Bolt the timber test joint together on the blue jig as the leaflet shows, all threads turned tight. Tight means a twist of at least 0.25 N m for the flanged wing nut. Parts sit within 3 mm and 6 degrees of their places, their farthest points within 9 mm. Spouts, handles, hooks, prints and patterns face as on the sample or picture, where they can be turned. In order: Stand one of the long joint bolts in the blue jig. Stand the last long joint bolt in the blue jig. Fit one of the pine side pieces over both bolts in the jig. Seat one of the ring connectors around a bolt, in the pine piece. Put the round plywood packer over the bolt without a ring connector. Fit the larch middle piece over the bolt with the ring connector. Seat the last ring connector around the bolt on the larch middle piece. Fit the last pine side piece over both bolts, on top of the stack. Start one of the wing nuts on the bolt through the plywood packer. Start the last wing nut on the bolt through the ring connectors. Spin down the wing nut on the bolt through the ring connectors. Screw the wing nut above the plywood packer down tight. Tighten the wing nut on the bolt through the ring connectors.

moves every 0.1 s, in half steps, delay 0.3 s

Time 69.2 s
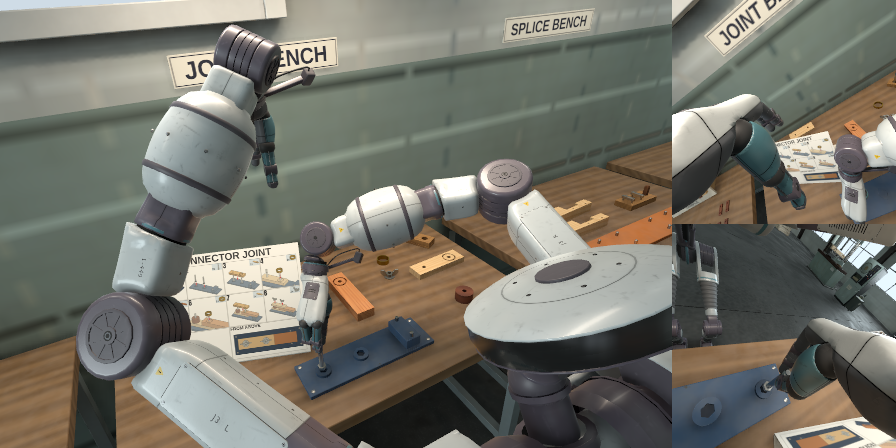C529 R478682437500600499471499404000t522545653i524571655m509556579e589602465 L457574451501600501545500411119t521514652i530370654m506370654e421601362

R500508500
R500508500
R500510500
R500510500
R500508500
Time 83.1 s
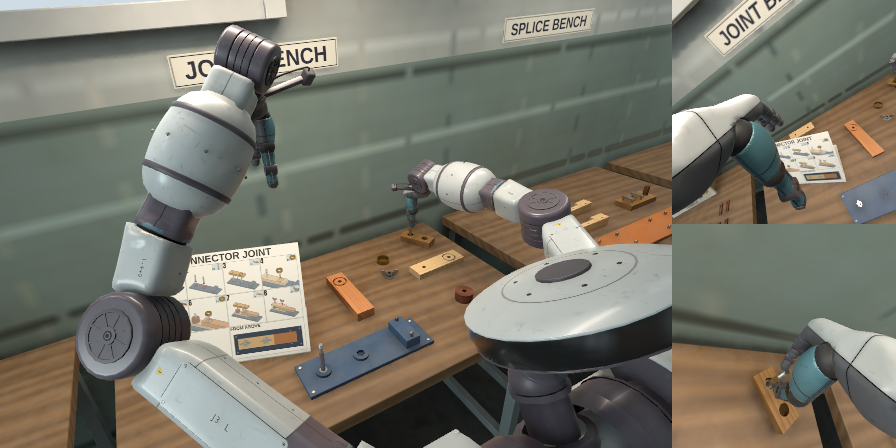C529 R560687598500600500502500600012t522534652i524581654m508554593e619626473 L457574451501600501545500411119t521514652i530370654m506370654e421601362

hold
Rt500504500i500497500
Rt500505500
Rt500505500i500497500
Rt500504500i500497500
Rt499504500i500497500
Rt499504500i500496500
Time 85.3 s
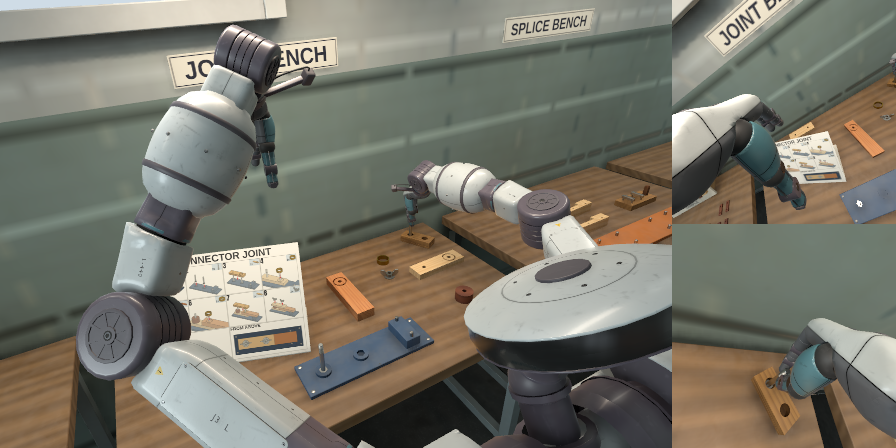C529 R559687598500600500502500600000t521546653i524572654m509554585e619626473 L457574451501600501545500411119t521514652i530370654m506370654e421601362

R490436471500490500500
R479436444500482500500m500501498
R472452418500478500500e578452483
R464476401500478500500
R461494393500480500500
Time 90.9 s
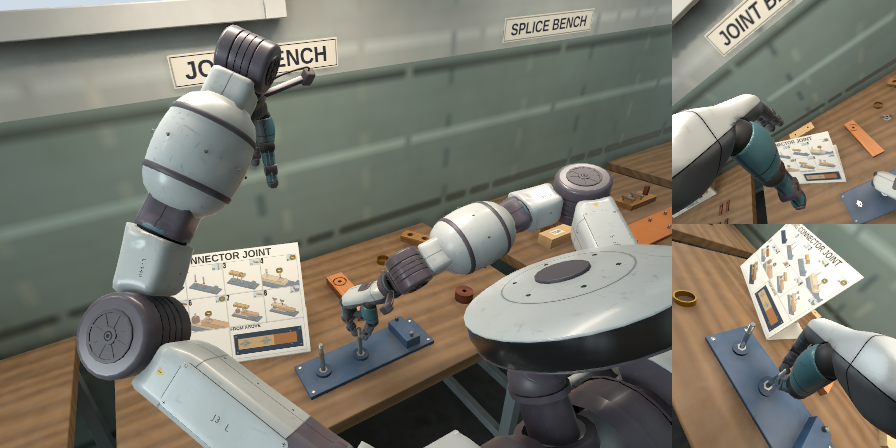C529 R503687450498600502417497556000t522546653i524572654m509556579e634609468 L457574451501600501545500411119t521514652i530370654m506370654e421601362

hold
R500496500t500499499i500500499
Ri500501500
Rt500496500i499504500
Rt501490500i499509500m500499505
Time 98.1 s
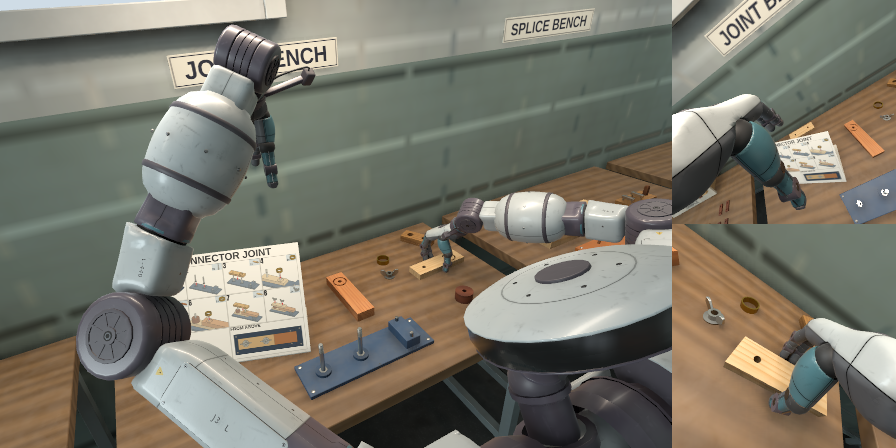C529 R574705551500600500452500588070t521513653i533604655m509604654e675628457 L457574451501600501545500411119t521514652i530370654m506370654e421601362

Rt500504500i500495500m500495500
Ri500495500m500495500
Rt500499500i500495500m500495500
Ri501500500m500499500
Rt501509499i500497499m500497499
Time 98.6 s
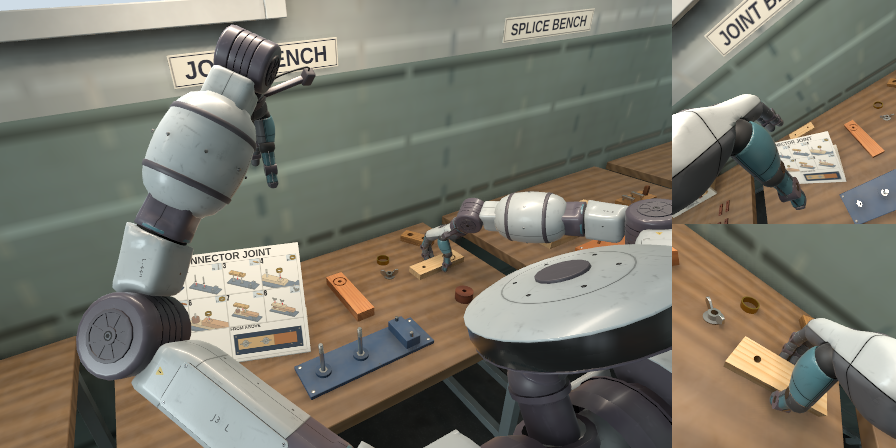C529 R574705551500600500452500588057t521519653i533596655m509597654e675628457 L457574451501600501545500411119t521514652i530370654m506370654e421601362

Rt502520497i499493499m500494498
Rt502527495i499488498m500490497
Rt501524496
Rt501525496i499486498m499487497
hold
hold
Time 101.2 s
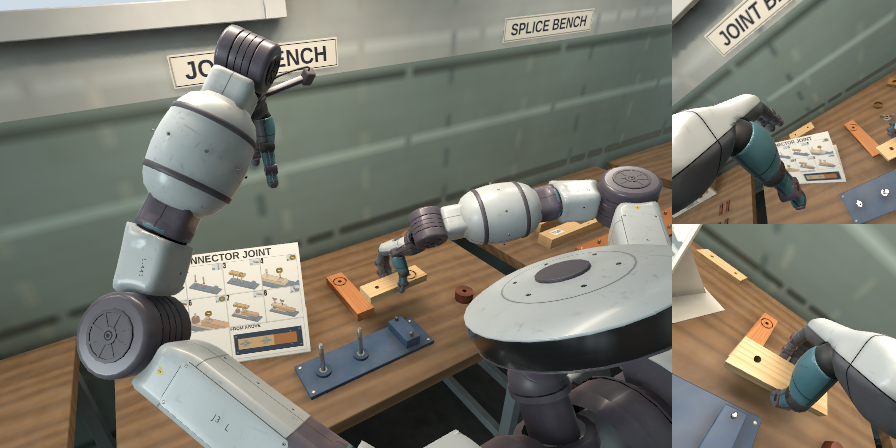C529 R528680491500600501453499588052t521521653i534594654m509594654e655609463 L457574451501600500545500411119t521514652i530370654m506370654e421601362

R431478413e412466506
R431478413e411462502
R430476412e406464498
R431480413e404472497
R434494416498500499500e403478496
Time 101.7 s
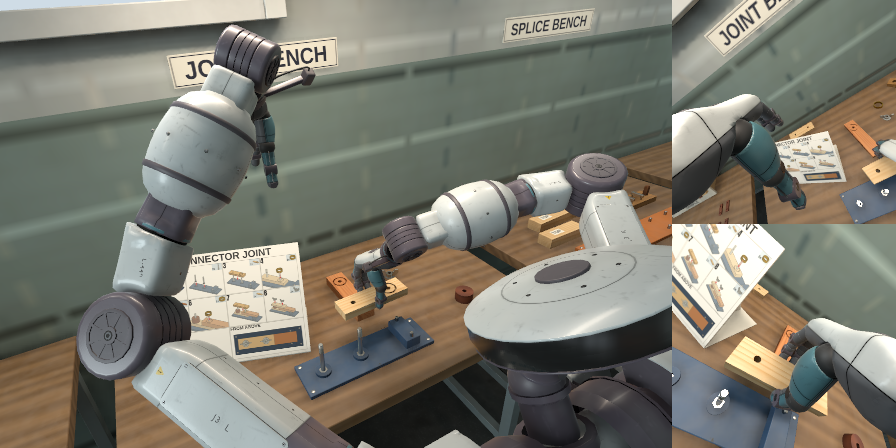C529 R510674469500600500453500588052t521521653i534594654m509594654e636601466 L457574451501600500545500411119t521514652i530370654m506370654e421601362

R439508422e404486494
R459528449e432502498
R481534476e465510502
R497526495
hold
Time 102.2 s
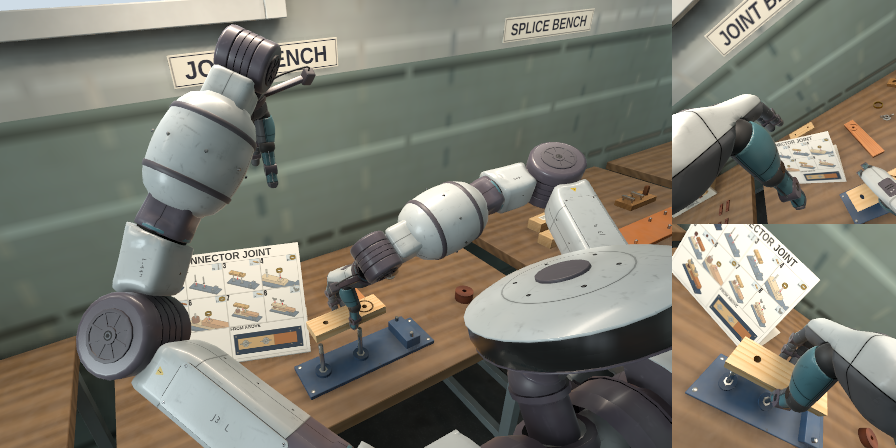C529 R493671447501600500453500588052t521521653i534594654m509594654e611594465 L457574451501600500545500411119t521514652i530370654m506370654e421601362

hold
hold
R500500500500502500500
R500504500
R500506500500502500500
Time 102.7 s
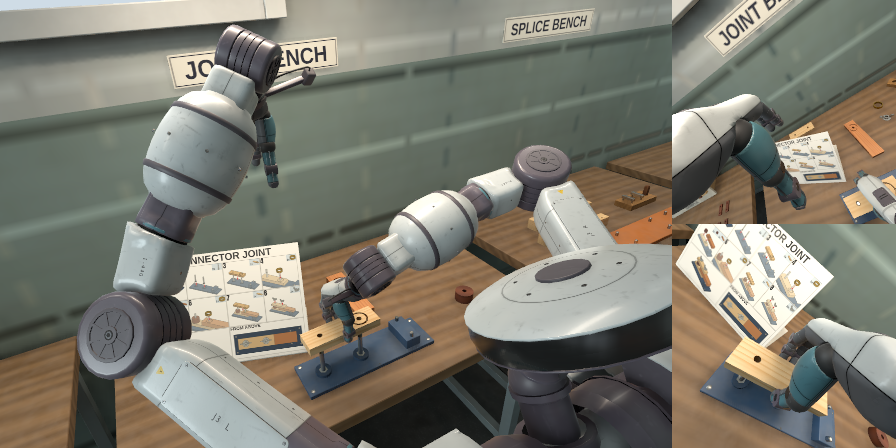C529 R491676444501600500453501588052t521521653i534594654m509594654e606595465 L457574451501600500545500411119t521514652i530370654m506370654e421601362

R500506500500502500500
R498506499
R498508499
R500508500
R499508502
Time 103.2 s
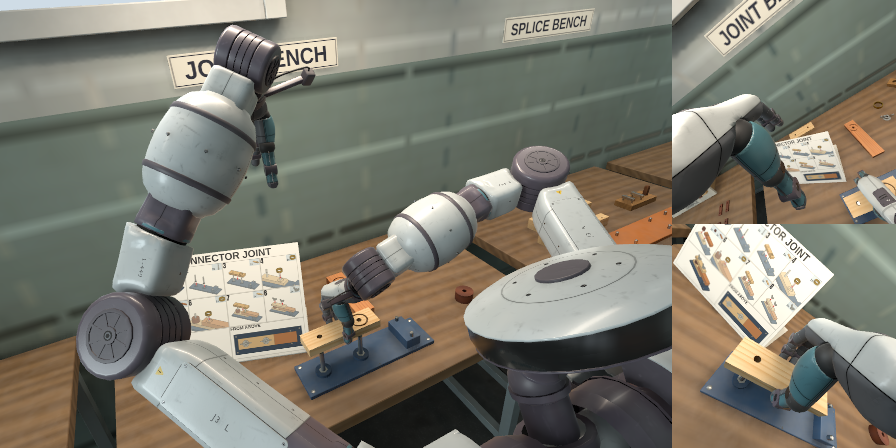C529 R491677444501600500455501589052t521521653i534594654m509594654e606596465 L457574451501600501545500411119t521514652i530370654m506370654e421601362

R500508500
R500508500
R500506500
R500504500
hold
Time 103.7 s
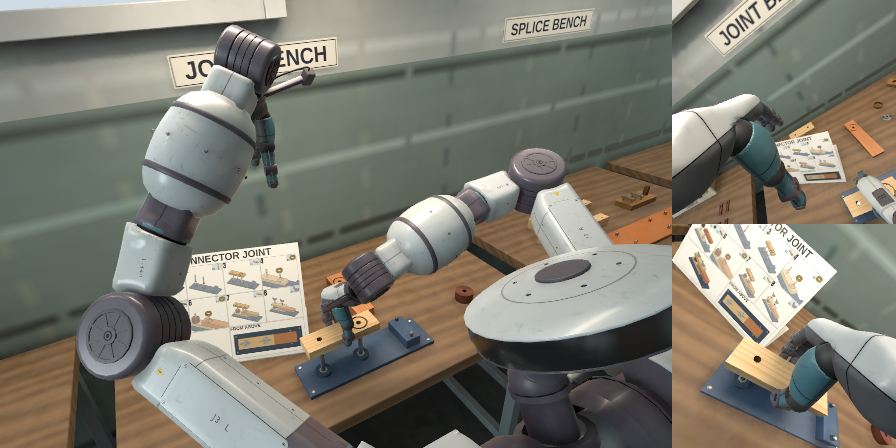C529 R490680444501600500455501589052t521521653i534594654m509594654e605597466 L457574451501600501545500411119t521514652i530370654m506370654e421601362

hold
hold
R500518500
R500538500e491518505
R500556500e487524507
R500562500e485530509
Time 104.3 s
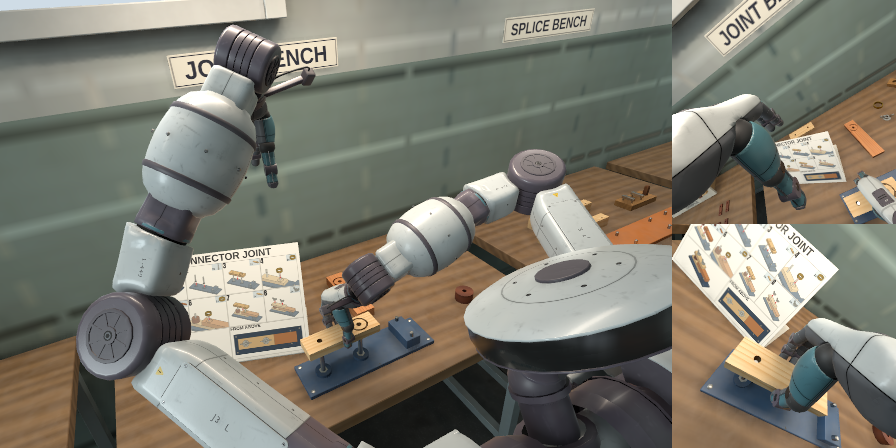C529 R490681444501600500455501589052t521521653i534594654m509594654e605598466 L457574451501600501545500411119t521514652i530370654m506370654e421601362

R500560500e485534509
R501556498e488532508
R501540498502502501500e488524506
R500526500e492516504
R500512500
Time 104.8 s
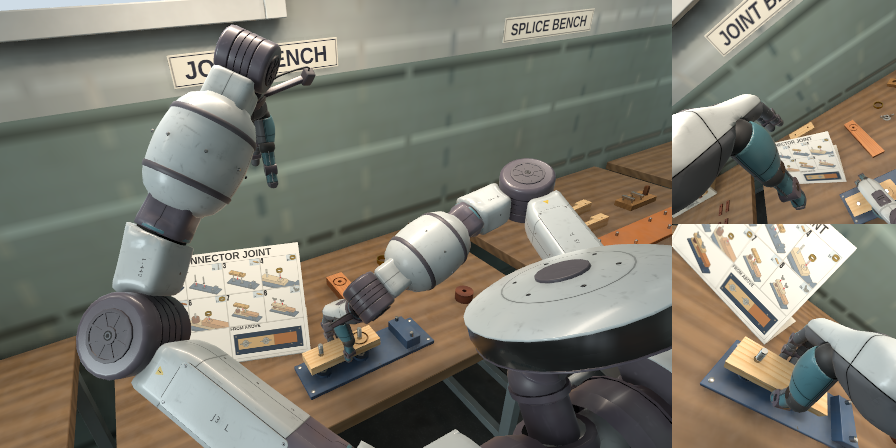C529 R490694444501600500455501589052t521521653i534594654m509594654e602605468 L457574451501600501545500411119t521514652i530370654m506370654e421601362

hold
hold
R500500500
Rt501519497i499490499m500491498
Rt500506499i500497499m500497499
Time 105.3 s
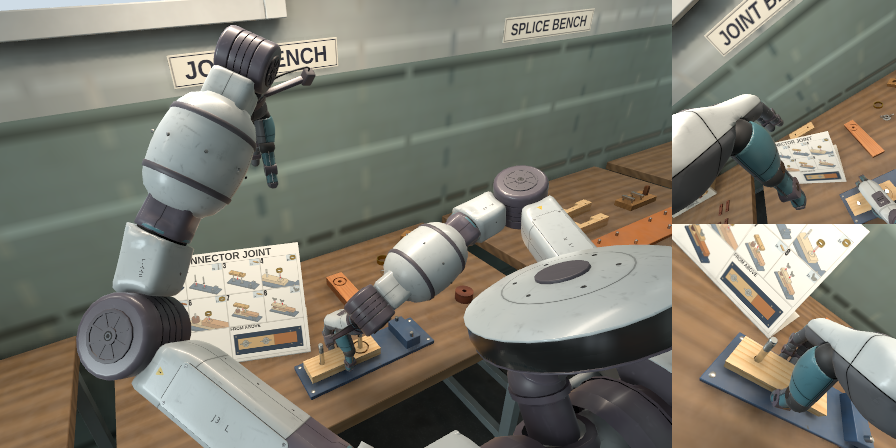C529 R490700444500600500455500590052t521521653i534594654m509594654e600608469 L457574451501600501545500411119t521514652i530370654m506370654e421601362

R500498500t500499500i500501500m500501500
hold
R500496500i500501500m500501500
R500496500t501500500i500501500
R500496500t500498500i500503500m500503500
Rt500494500i500506500m500507500
Rt500491500i500508500m500509500
Rt500494500m500506500
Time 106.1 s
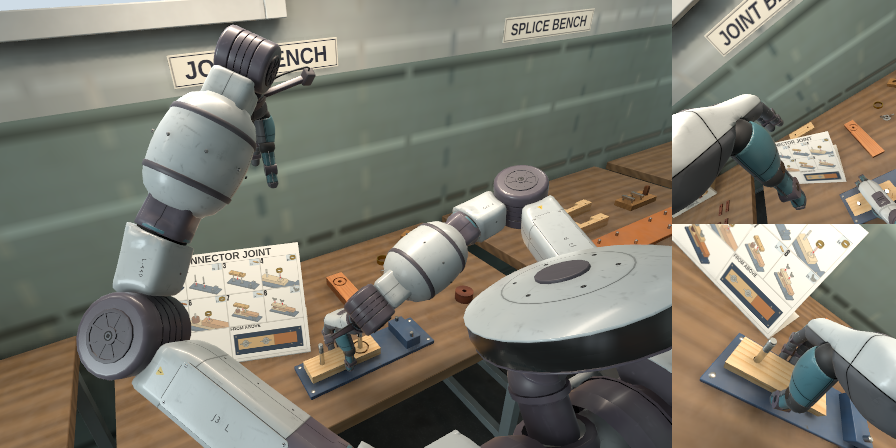C529 R490699444500600500456500590057t521519653i534596655m509596654e600608469 L457574451501600501545500411119t521514652i530370654m506370654e421601362

Rt500498500
R500496500t500502500i500499500m500498500
R500480500
R500458500e512472494
R500430500e519454490
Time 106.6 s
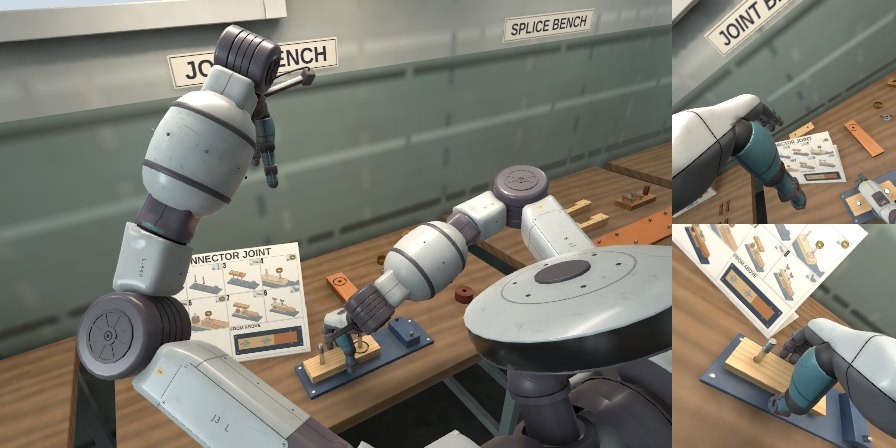C529 R490699444500600500456500590072t521511653i534604655m509604654e600608469 L457574451501600501545500411119t521514652i530370654m506370654e421601362

R498410499t500501500e521448486
R495398496500498500500e521448484
R488404490498494499500e511454483
R462438471498488499500e477466484
R435476450500484500500e437482485
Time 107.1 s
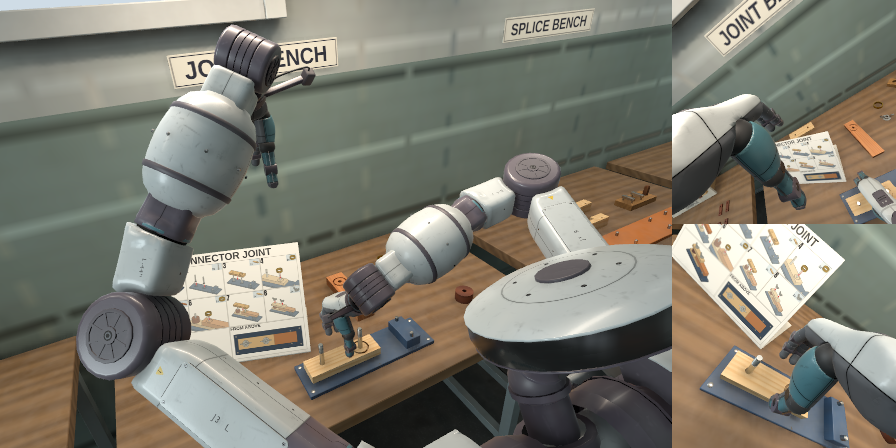C529 R490684444500600500455500590068t521513653i534603655m509602654e603600467 L457574451501600501545500411119t521514652i530370654m506370654e421601362

R420510437500484500500e409502485
R418524436500486500500e406510485
R420534437500486500500e407516484
R422532437499486502500e410518481
R424532435499486502500e411522479
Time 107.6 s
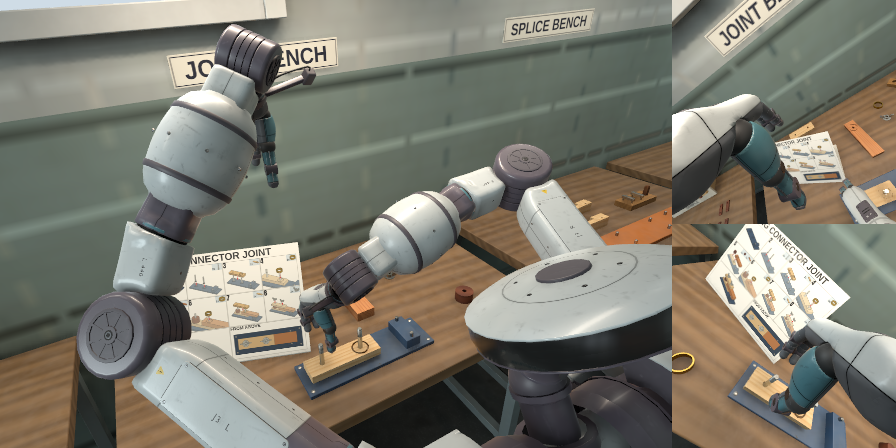C529 R477674433501600500446500584068t521514653i534603655m509602654e594593463 L457574451501600500545500411119t521514652i530370654m506370654e421601362

R422532437499486502500e414522476
R421534438500486503500e415524472
R423538440500488503500e416530470
R430546443499486502500e425532472
R439552451499486502500
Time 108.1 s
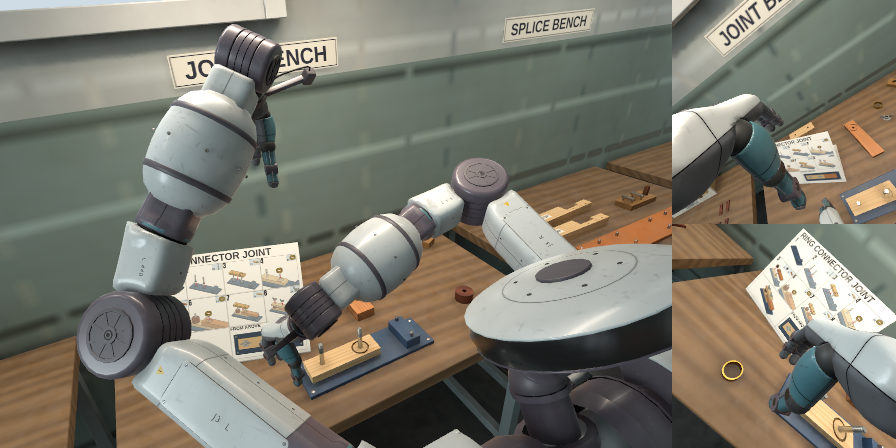C529 R457683417501600500436501577068t521514653i534603655m509602654e571598457 L457573451501600500545500411119t521514652i530370654m506370654e421601362

R461552468500488503500
R483544486e481550505
R497524497e495538509
R500510500500498500500
hold
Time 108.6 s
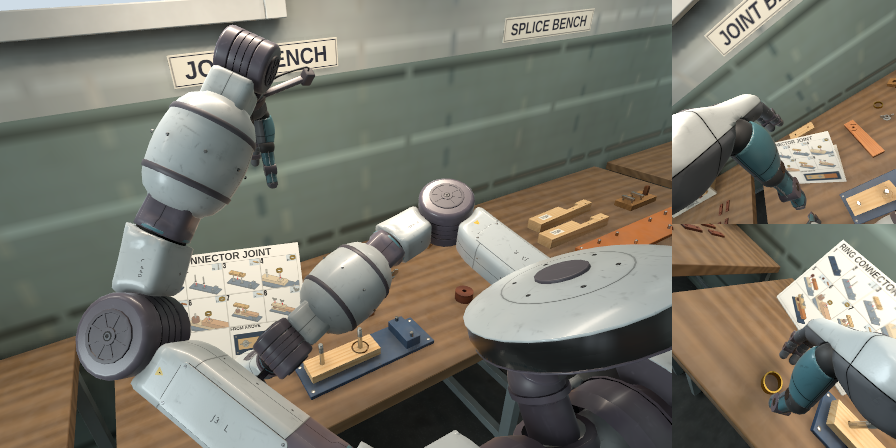C529 R442695405501600500428500569068t521514653i534603655m509602654e552606451 L457574451501600501545500411119t521514652i530370654m506370654e421601362

hold
R502516501t500502500i500498500m500498500
R503530503499500502500t500505500i500495500m500495500e501540511
R502538504m500495500e502564517
R500534503t500504500i500495500m500495500e501554514
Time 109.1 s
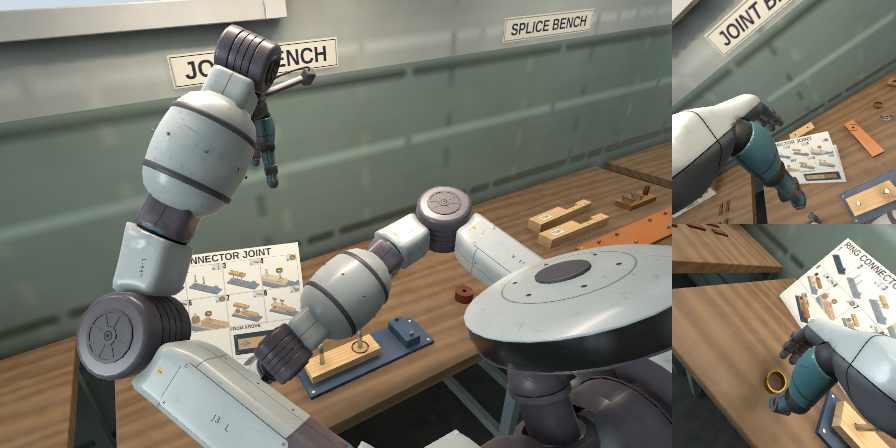C529 R442697405501600500427500569068t521514653i534602655m509602654e552611452 L457574451501600501545500411119t521514652i530370654m506370654e421601362

R500522503t501500500i500499500m500499500e501528506
Rt500506500i499497500m500497500e499506502
Rt500501500i500499500m500499500
Rt500502500
hold
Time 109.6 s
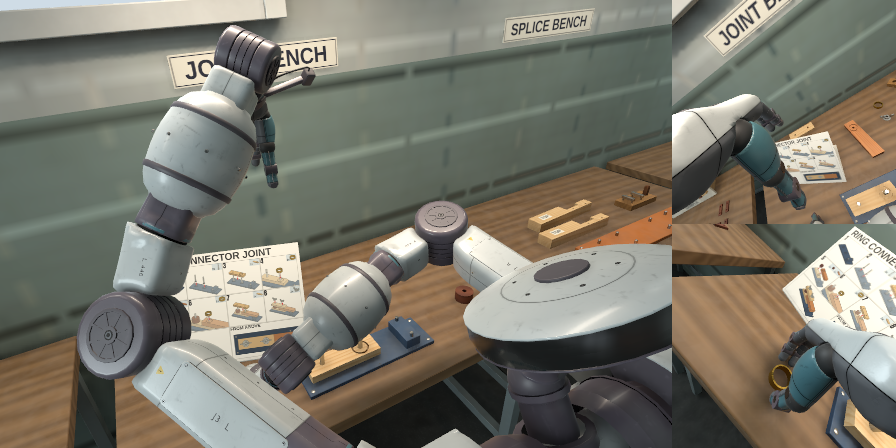C529 R442704406500600499427500568058t522518653i534597655m509597655e552621455 L457574451501600500545500411119t521514652i530370654m506370654e421601362

R499502502
R497504500
R498508499
R500508500
R500508500
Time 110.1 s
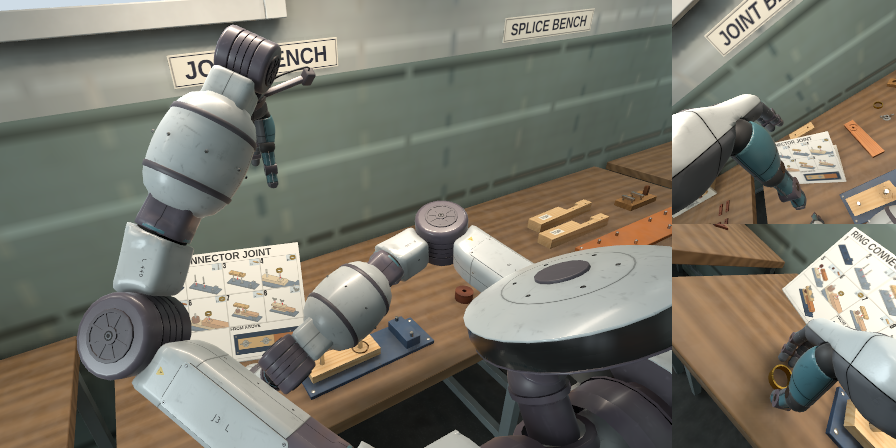C529 R442704406500600500427500569054t522521653i534596655m509595654e552621455 L457574451501600501545500411119t521514652i530370654m506370654e421601362

R500508500
R500500500
hold
Ri500499500
hold
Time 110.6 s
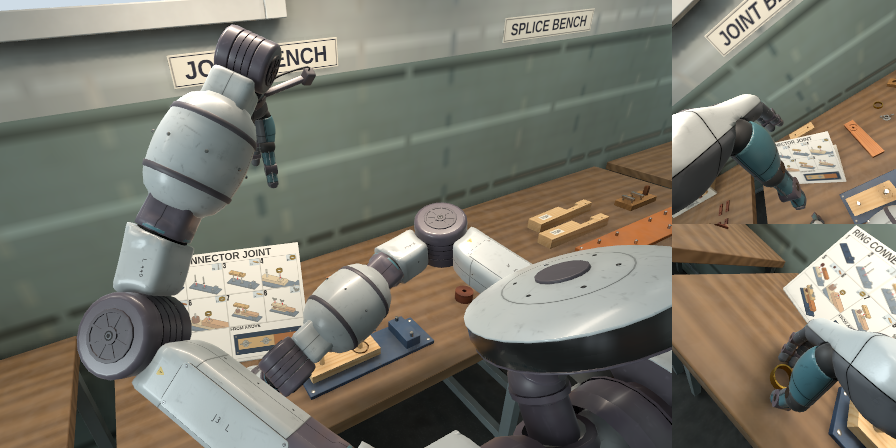C529 R442706406500600500427500568054t522521653i534596655m509595654e552622455 L457574451501600501545500411119t521514652i530370654m506370654e421601362

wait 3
R500498500t500504500i500496500m500496500
R500496500t500505500i500495500m500495500
R500496500i500495500m500495500
Rt500504500i500495500m500495500
Rt500504500i500495500m500495500
Rt500504500i500495500m500495500
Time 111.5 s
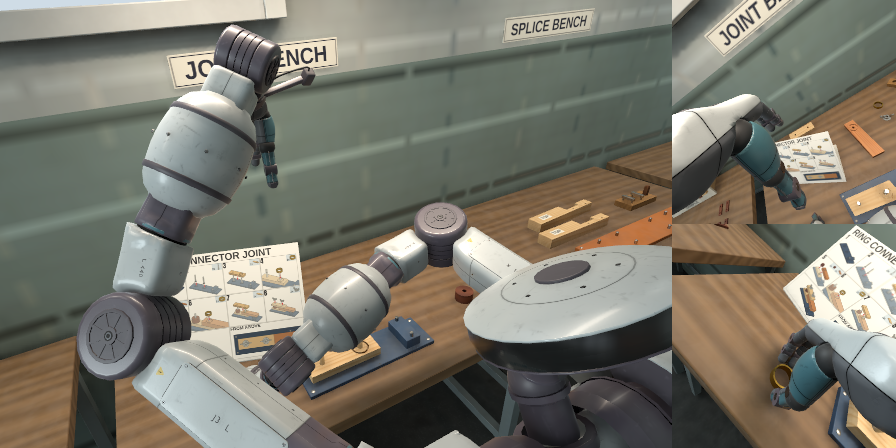C529 R442705406500600500427500568048t522524653i534592655m509592654e552622455 L457574451501600501545500411119t521514652i530370654m506370654e421601362

Rt499500500i500495500m500499500
Rt500503499i500499499m500499499
Rt500509498i499498499m500497499
Rt501515497i499496499m500494498
Rt501514497i499494499
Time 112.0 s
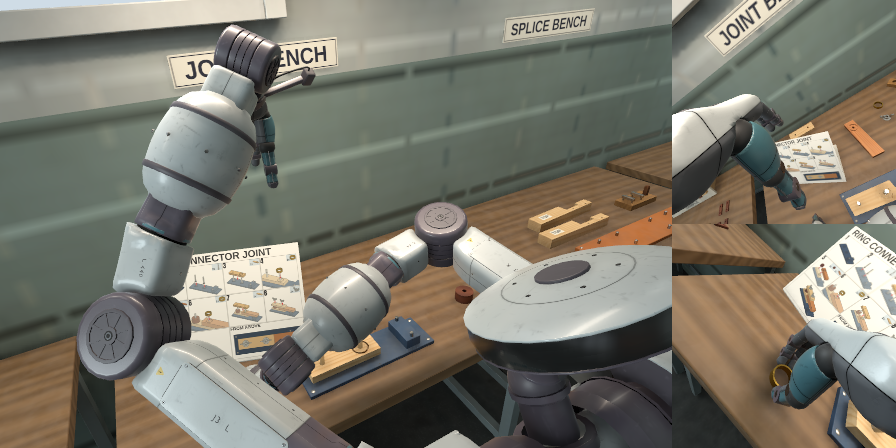C529 R442705406500600500427500568039t522527654i534585655m509587655e552622455 L457574451501600501545500411119t521514652i530370654m506370654e421601362

Ri499493499m500493498
Rt501513498
hold
hold
R500476500
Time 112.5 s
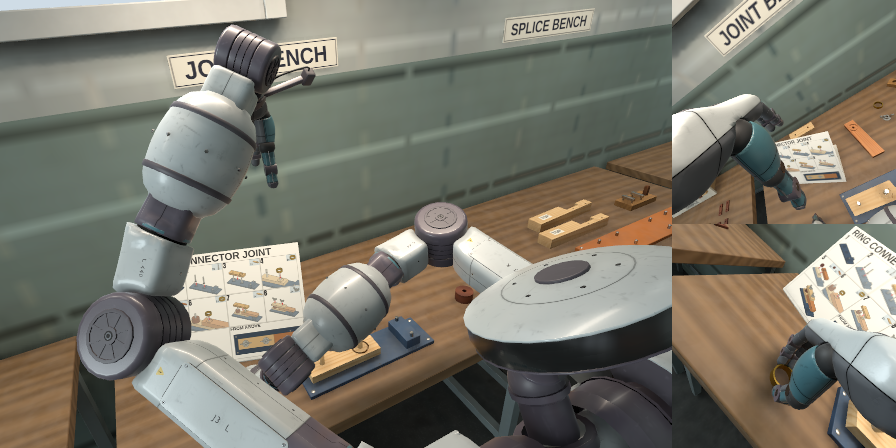C529 R442705406500600500427500568036t522529653i534586654m509587654e552622455 L457574451501600501545500411119t521514652i530370654m506370654e421601362

R502450501
R508420506e523450503
R518404512e533444507
R534400525e551440513
R551410539e569450523
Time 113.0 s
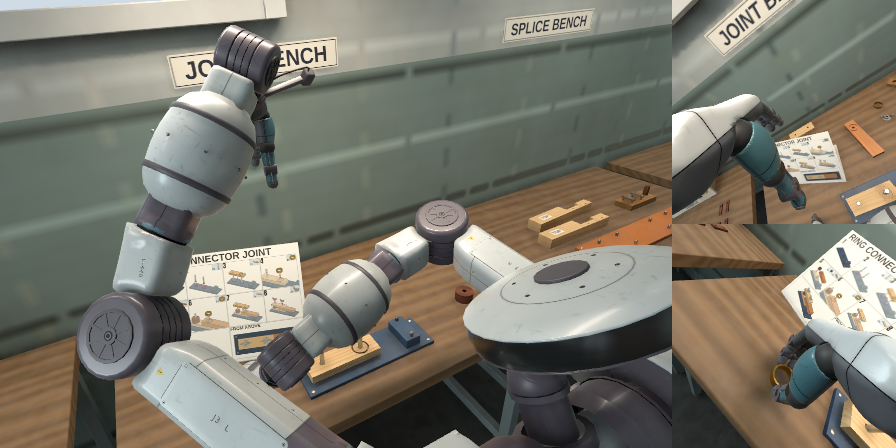C529 R442700406500600500427500569036t522529653i534586655m509587654e553620455 L457574451501600500545500411119t521514652i530370654m506370654e421601362

R569436551e586464531
R582458561e597480535
R588472566e607486536
R592478567e613490532
R592480567e615496529
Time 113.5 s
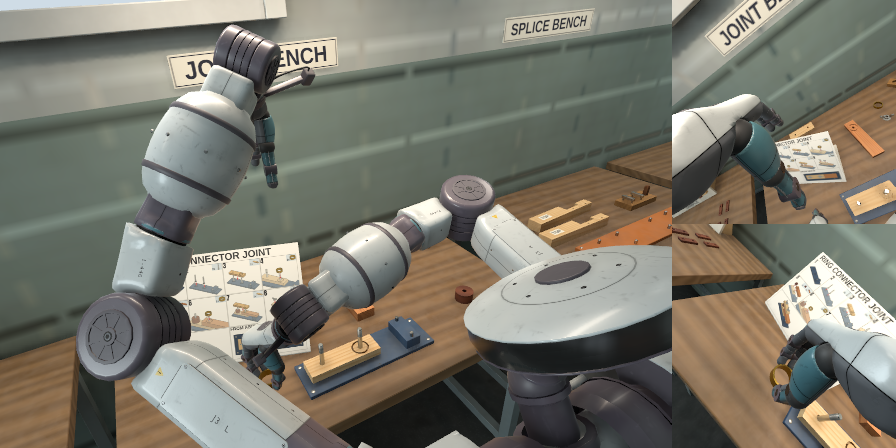C529 R452678413499600500427500569036t522529653i534586655m509587654e567607459 L457574451501600501545500411119t521514652i530370654m506370654e421601362

R592482567e615502524
R591482566e615500517
R591482566e618500511
R592484567e619508506
R591494566e617514502
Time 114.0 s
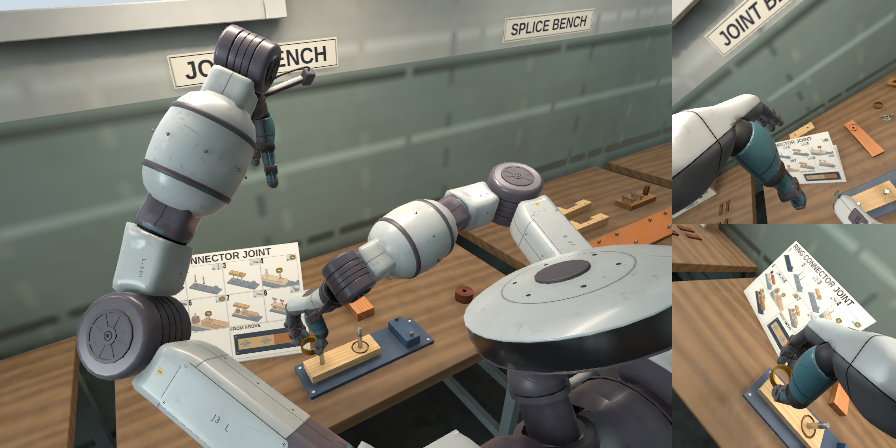C529 R475672430499600500427500569036t522529653i534586655m509587654e597605468 L457573451501600501545500411119t521514652i530370654m506370654e421601362

R578524556e597526501
R560554544e570538503
R531586525501500498500e534550509
R510598510e506554512
R498586499e491542511
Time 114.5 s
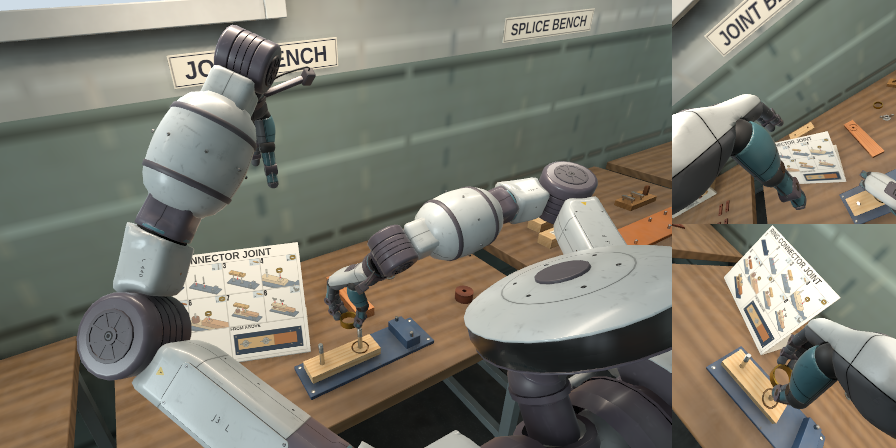C529 R498671446499600500427500569036t522529653i534586655m509587654e626608469 L457573451501600501545500411119t521514652i530370654m506370654e421601362

R498560499
R500528500
R501510498
hold
hold
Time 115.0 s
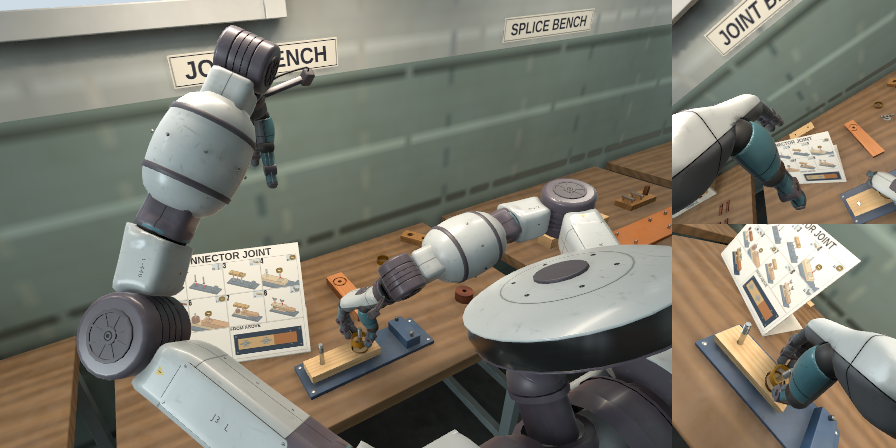C529 R502691450500600500427500568036t522529653i534586655m509587654e630619471 L457574451501600500545500411119t521514652i530370654m506370654e421601362

hold
R500502500
R500506500
R501508498
R500508497
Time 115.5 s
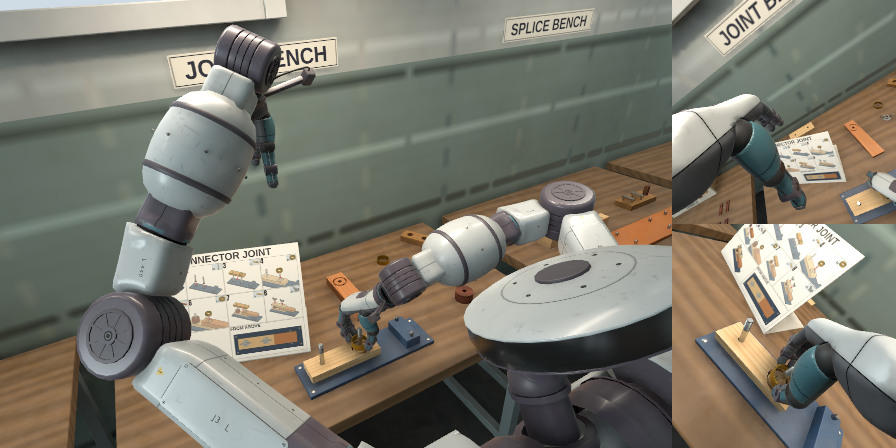C529 R502693449500600500427500568036t522529653i534586655m509587654e629620472 L457574451501600501545500411119t521514652i530370654m506370654e421601362

R500506497
R498508499
R500508500
R500508500
R500500500
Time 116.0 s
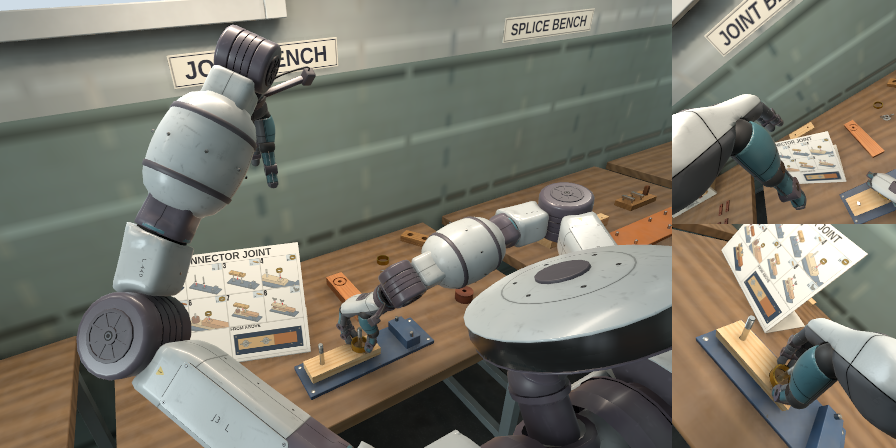C529 R502694449500600500427500568036t522529653i534586655m509587654e629622472 L457574451501600501545500411119t521514652i530370654m506370654e421601362

hold
hold
hold
hold
hold
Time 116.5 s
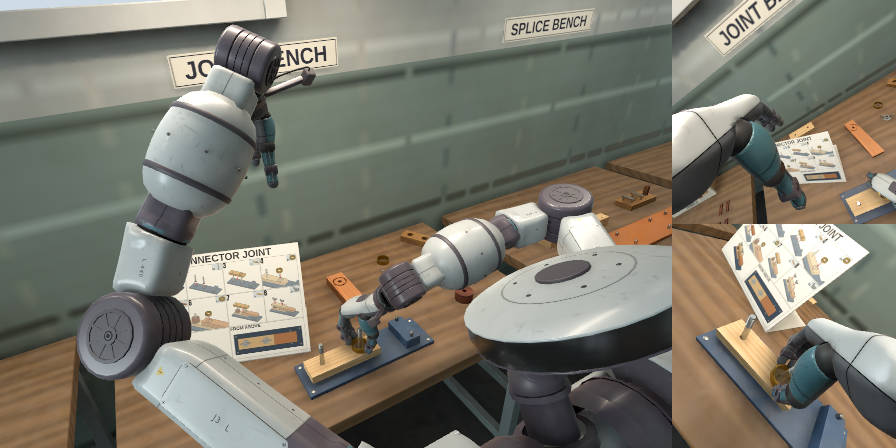C529 R502695449500600500427500568036t522529653i534585655m509586654e629622472 L457574451501600501545500411119t521514652i530370654m506370654e421601362

R500498500t501512498
Rt500505499i500497499m500497499
Rt500499500i500501500m500501500
R500496500
Ri500501500m500501500
R500496500t500500499i500501500m500501500
R500492500t500499500i500502500m500502500
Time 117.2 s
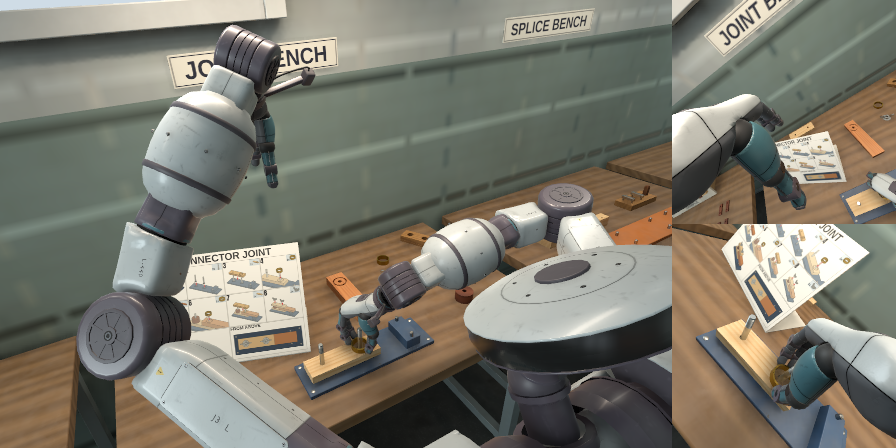C529 R502695449500600500427500569039t522527653i534586655m509587654e629622472 L457574451501600501545500411119t521514652i530370654m506370654e421601362

R500484500t500495500i500504500m500505500
R500482500t500496500i500504500m500503500
R500482500t500498500i500504500
Ri500502500
R500496500
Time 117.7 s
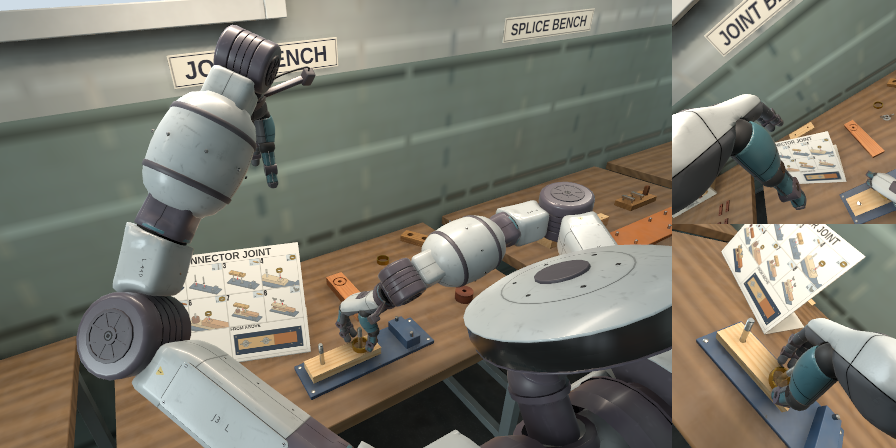C529 R502692449500600500427500569046t522524653i534589655m509591654e629621472 L457574451501600501545500411119t521514652i530370654m506370654e421601362

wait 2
R500502500t500504500i500496500m500496500
R502502501t500507500i500493500m500493500
Rt500510500i500490500m500490500
R503502500t500511500i500489500m500489500
R501504498i500495500m500495500
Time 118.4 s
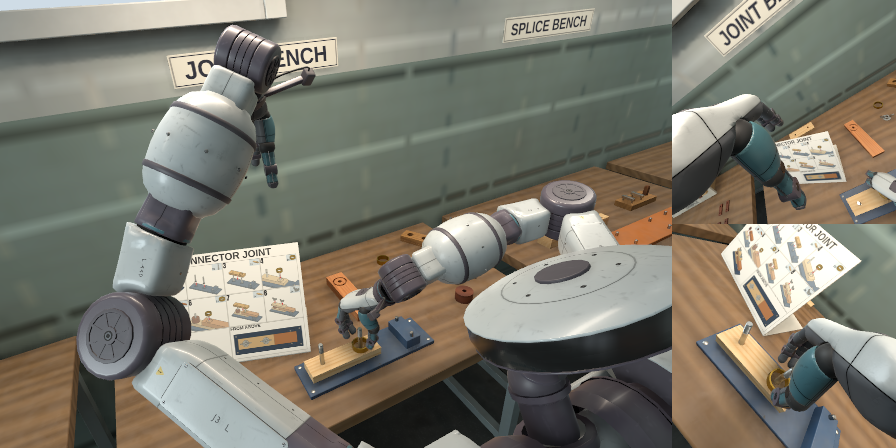C529 R502690449500600500427500569047t522524653i534591655m509591654e629620472 L457574451501600501545500411119t521514652i530370654m506370654e421601362

Rt500503500i500496500m500496500
R500504500t500499500i500499500m500499500
Rt500502499i500497499m500497499
Rt499500500i500499500m500499500
Rt500502500i500499500m500499500
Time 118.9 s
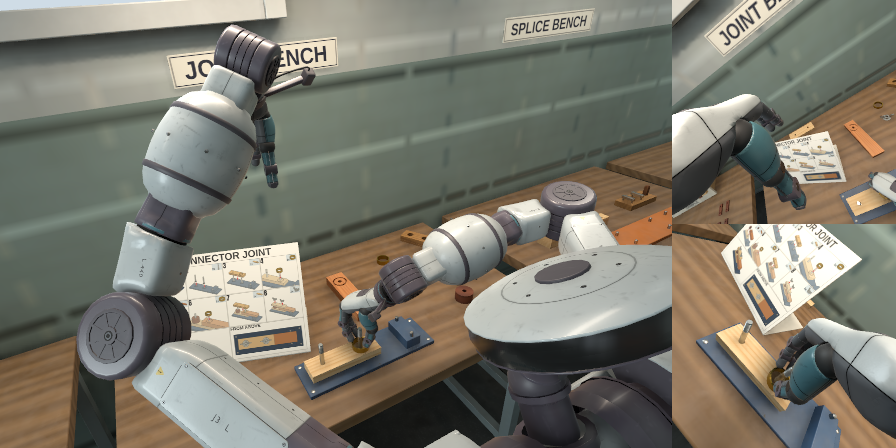C529 R502691449500600500427500568022t522536653i534580655m509580655e630621472 L457574451501600501545500411119t521514652i530370654m506370654e421601362

Rt500506499i499497499m500497499
Rt500501500i500501500m500501500
Ri500501500m500501500
R500504500
R500508500
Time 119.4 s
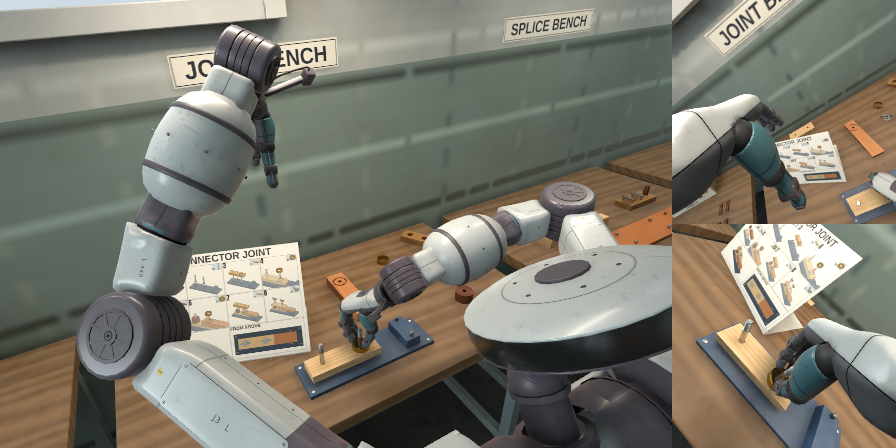C529 R503691449500600500427500568016t522540653i533576654m509576654e630621472 L457574451501600501545500411119t521514652i530370654m506370654e421601362

R500512500
R500512500
R500512500
R500512500
R500516500i500501501e499504502
R502518501m500501501e497504500
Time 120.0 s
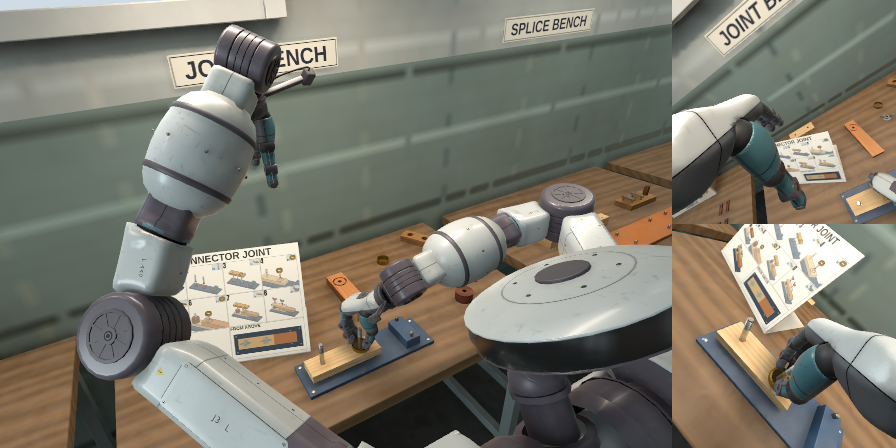C529 R503693449500600500427500568019t521538653i534577654m509578654e630622472 L457574451501600501545500411119t521514652i530370654m506370654e421601362

R502522501e494506501
R503526500i501503501e496510502
R499502502500500500500m500502501 L499502504
R502502501498500499500i501504502
Ri501504501m500502501
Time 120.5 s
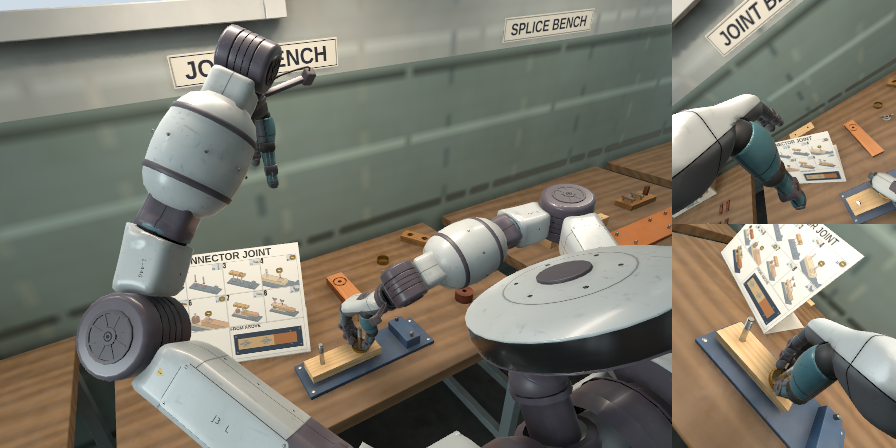C529 R502693449498600501427498568018t521538653i533576654m509577654e630622472 L457573451501600501545500411119t521514652i530370654m506370654e421601362

Ri499500500
Rt500501500i500499499m500501501
L500500500
R500502500498500499500t500499500i500501500m500502501
R501484498t500495500i500505500m500507501
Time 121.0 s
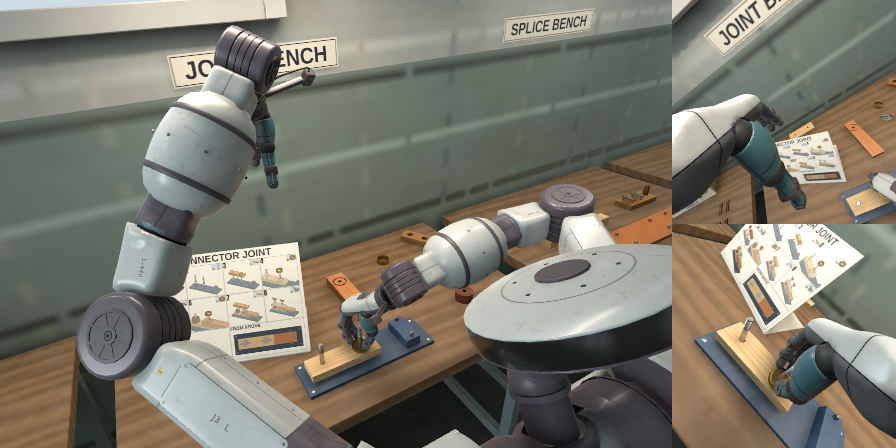C529 R502693449499600501427498568021t521537653i534580655m509578654e630622472 L457574451501600500545500411119t521514652i530370654m506370654e421601362

R501460498t500492500i500508500m500511501
R500426500498502499500t500490500i500510500m500512500e506458492
R502404501t500489500i500511500m500510499e507444488
R525410517498516499500t500489500i500511500m500509499e525446485
R555434537500532500500t500488500i500511500m500509500e545462483
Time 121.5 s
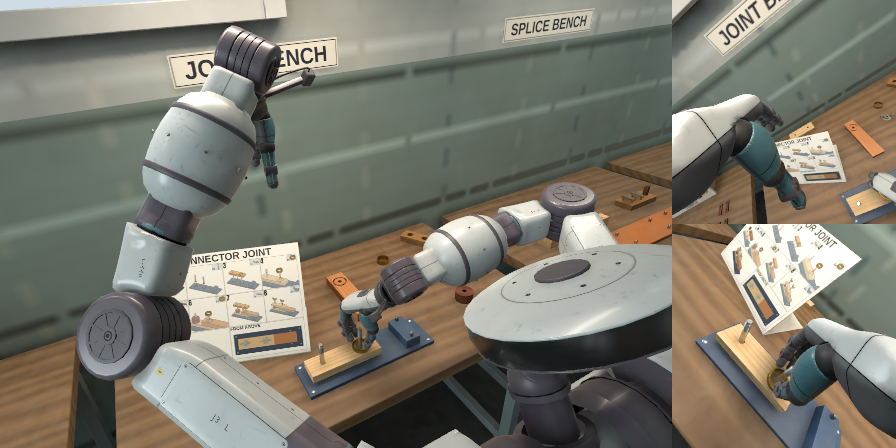C529 R503690449499600500427499568030t521533653i534583655m509584655e630621471 L457574451501600500545500411119t521514652i530370654m506370654e421601362

R580472554498540499500t500488500i500511500m500510500e567486485
R589496562498538499500t500490500i500509500m500509500e577504485
R595514564500536497500i500506500e578512483
R593518563501534498500m500503500e578516481
R592518562501534498500e576520479
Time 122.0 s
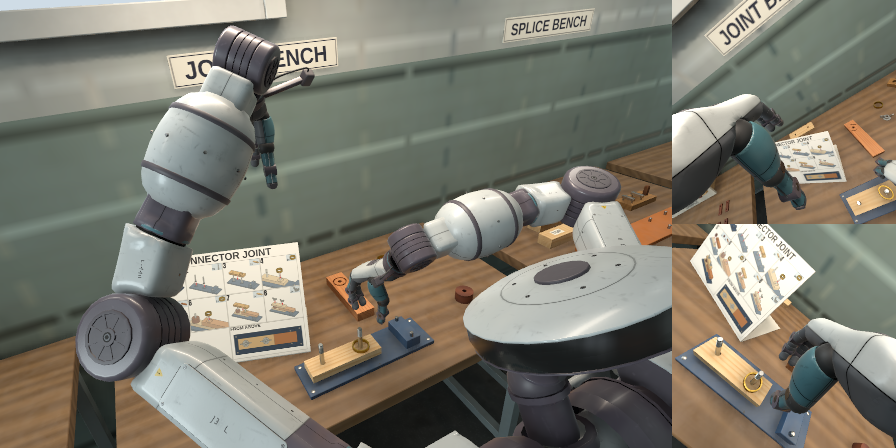C529 R512672455499600500441500581063t521516653i534600655m509600655e639611468 L457574451501600501545500411119t521514652i530370654m506370654e421601362

R593520563500536497500e572520478 L498500499
R593518563500536497500e567522477
R593518563501536498500e564520475
R593520563501536498500e563520474
R593518563501536498500e558520473
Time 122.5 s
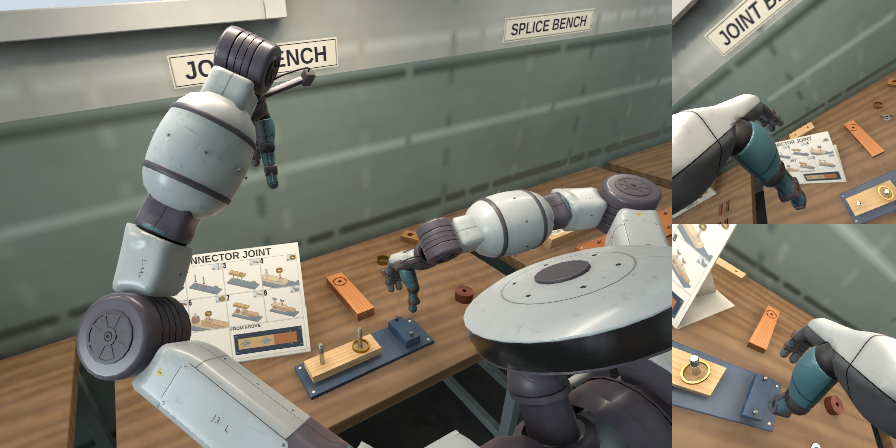C529 R536676471499600499469501595075t521510653i534606655m509606654e659615463 L457574451501600501545500411119t521514652i530370654m506370654e421601362

R593516563500536497500e553518473
R593518563500536497500e550518474
R590518563501536498500e547516474
R592522562501534498500e541520474
R587530558501534498500e536522478
